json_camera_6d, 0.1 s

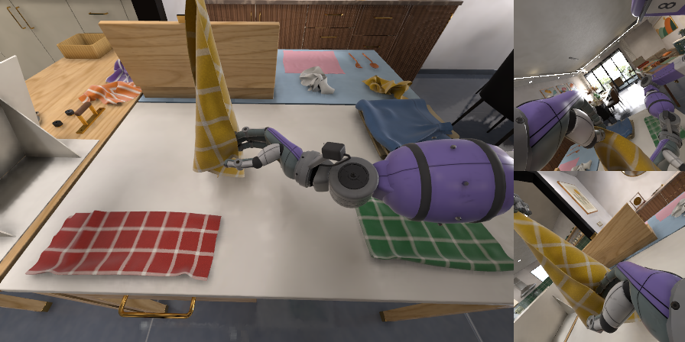R -50 -38 391, -98 16 9, -6 -76 64, 43, tips 15 18 124, 21 76 125, 4 76 125, -13 77 122. L -77 -230 237, 52 47 71, -83 47 29, 0, tips 14 -44 123, 21 -55 126, 4 -55 124, -13 -50 122. Base. Head 0 50. Camera 1249, 0 -64 -77
{"right": {"position": [-0.050, -0.038, 0.391], "rotation": [-0.174, -0.625, -0.761, -0.062, -0.765, 0.642], "gripper": 0.043, "thumb": [0.015, 0.018, 0.124], "index": [0.021, 0.076, 0.125], "middle": [0.004, 0.076, 0.125], "ring": [-0.013, 0.077, 0.122]}, "left": {"position": [-0.077, -0.230, 0.237], "rotation": [0.199, 0.746, -0.636, -0.832, 0.472, 0.293], "gripper": 0.000, "thumb": [0.014, -0.044, 0.123], "index": [0.021, -0.055, 0.126], "middle": [0.004, -0.055, 0.124], "ring": [-0.013, -0.050, 0.122]}, "base": [0.000, 0.000, 0.000], "head": [-0.002, 0.872]}

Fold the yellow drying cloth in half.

{"right": {"position": [-0.050, -0.038, 0.392], "rotation": [-0.174, -0.625, -0.761, -0.062, -0.764, 0.642], "gripper": 0.043, "thumb": [0.015, 0.018, 0.124], "index": [0.021, 0.076, 0.126], "middle": [0.004, 0.076, 0.125], "ring": [-0.013, 0.077, 0.122]}, "left": {"position": [-0.077, -0.230, 0.237], "rotation": [0.199, 0.746, -0.636, -0.832, 0.472, 0.293], "gripper": 0.000, "thumb": [0.017, -0.058, 0.117], "index": [0.020, -0.045, 0.121], "middle": [0.004, -0.052, 0.123], "ring": [-0.013, -0.050, 0.122]}, "base": [0.000, 0.000, 0.000], "head": [0.000, 0.869]}
